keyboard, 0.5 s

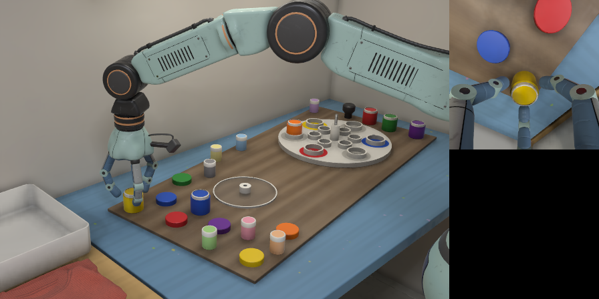R -184 580 1071, -1 100 0, -63 -1 -78, 50, tips 0 -32 147, 29 16 146, -29 17 146. Base. Camera 628, 1 41 91, 100 -1 0

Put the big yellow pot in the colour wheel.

> f4 x30 thumb 0 13 -5 index -17 -10 -7 middle 17 -10 -7
